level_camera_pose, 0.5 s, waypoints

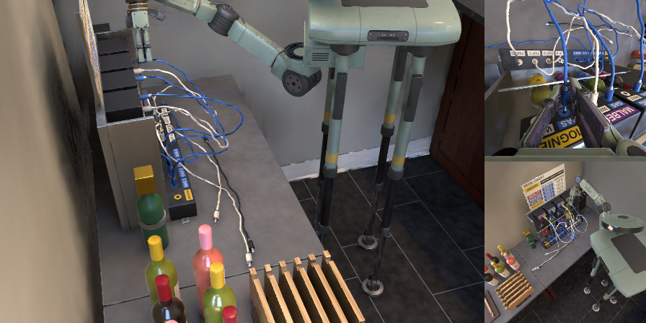R -354 802 1593, 7 91 -40, 26 -41 -88, 14. Base. Camera 1924, -2 62 78, 100 3 0
R412700648507591460526459412014 B500500500

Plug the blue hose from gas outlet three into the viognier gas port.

R404701646503591459526459412000
